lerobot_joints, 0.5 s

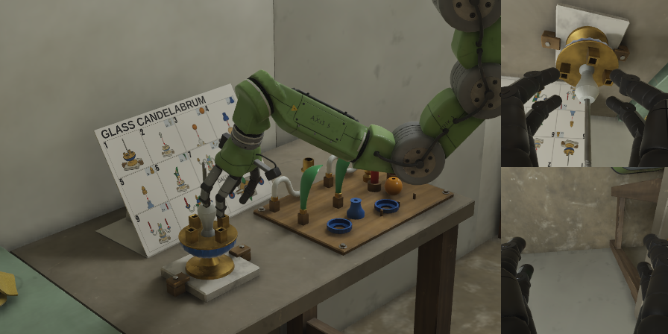R joints 36 -14 55 77 75 -164 -49, 389 -424 975, 0 0 -100, 6 100 0, 126, tips 18 -74 147, 18 74 147, -18 74 147, -18 -74 147. L joints 44 -13 42 90 56 -125 -77, 429 463 969, 36 6 -93, -16 99 0, 55, tips 18 36 147, 18 -35 146, -18 -36 147, -18 35 147. Torso joints 796. Base. Camera -709 1431 1692, 68 -62 -40, -68 -73 -3
{"right_j1.pos": 36.4, "right_j2.pos": -14.0, "right_j3.pos": 54.9, "right_j4.pos": 77.1, "right_j5.pos": 74.7, "right_j6.pos": -164.3, "right_j7.pos": -48.5, "right_grip.pos": 100, "right_thumb_x.pos": 18.4, "right_thumb_y.pos": -73.8, "right_thumb_z.pos": 146.7, "right_index_x.pos": 18.4, "right_index_y.pos": 73.7, "right_index_z.pos": 146.7, "right_middle_x.pos": -18.4, "right_middle_y.pos": 73.7, "right_middle_z.pos": 146.7, "right_ring_x.pos": -18.4, "right_ring_y.pos": -73.7, "right_ring_z.pos": 146.7, "left_j1.pos": 44.4, "left_j2.pos": -13.2, "left_j3.pos": 41.7, "left_j4.pos": 90.3, "left_j5.pos": 56.4, "left_j6.pos": -125.1, "left_j7.pos": -76.7, "left_grip.pos": 44, "left_thumb_x.pos": 18.4, "left_thumb_y.pos": 35.5, "left_thumb_z.pos": 146.8, "left_index_x.pos": 18.4, "left_index_y.pos": -35.3, "left_index_z.pos": 146.3, "left_middle_x.pos": -18.4, "left_middle_y.pos": -35.7, "left_middle_z.pos": 146.8, "left_ring_x.pos": -18.4, "left_ring_y.pos": 35.3, "left_ring_z.pos": 146.8, "t1.pos": 796.0, "forward.pos": 0.0, "left.pos": 0.0, "turn_left.pos": 0.0}

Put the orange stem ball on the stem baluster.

{"right_j1.pos": 36.4, "right_j2.pos": -14.0, "right_j3.pos": 54.9, "right_j4.pos": 77.1, "right_j5.pos": 74.7, "right_j6.pos": -164.3, "right_j7.pos": -48.5, "right_grip.pos": 100, "right_thumb_x.pos": 18.4, "right_thumb_y.pos": -73.8, "right_thumb_z.pos": 146.7, "right_index_x.pos": 18.4, "right_index_y.pos": 73.6, "right_index_z.pos": 146.7, "right_middle_x.pos": -18.4, "right_middle_y.pos": 73.6, "right_middle_z.pos": 146.7, "right_ring_x.pos": -18.4, "right_ring_y.pos": -73.6, "right_ring_z.pos": 146.7, "left_j1.pos": 30.8, "left_j2.pos": -27.1, "left_j3.pos": 46.8, "left_j4.pos": 99.9, "left_j5.pos": 52.4, "left_j6.pos": -127.3, "left_j7.pos": -62.2, "left_grip.pos": 44, "left_thumb_x.pos": 18.4, "left_thumb_y.pos": 35.8, "left_thumb_z.pos": 146.8, "left_index_x.pos": 18.4, "left_index_y.pos": -35.7, "left_index_z.pos": 146.3, "left_middle_x.pos": -18.4, "left_middle_y.pos": -36.3, "left_middle_z.pos": 146.9, "left_ring_x.pos": -18.4, "left_ring_y.pos": 35.7, "left_ring_z.pos": 146.9, "t1.pos": 795.9, "forward.pos": -0.1, "left.pos": -0.1, "turn_left.pos": 0.0}
